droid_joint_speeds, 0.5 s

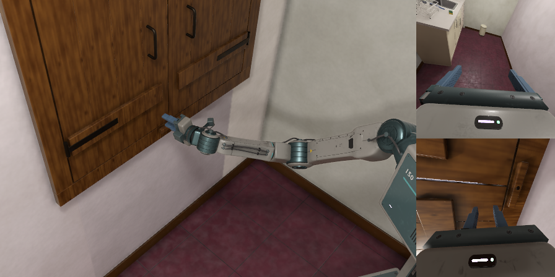R joints 27 35 78 -33 -57 -39, 695 -703 904, 52 -83 -17, -25 4 -97, 34. L joints 51 106 109 -97 80 46, 414 609 1389, 84 32 -43, 44 -87 21, 110. Torso joints 642. Camera 953 559 2143, -22 -66 -72, -96 26 5

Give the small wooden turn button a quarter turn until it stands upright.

[-0.24, 0.00, -0.20, -0.61, 0.24, 0.99, 0.56, -0.01, 0.00, 0.00, 0.00, 0.00, 0.00, 0.00, 0.000]
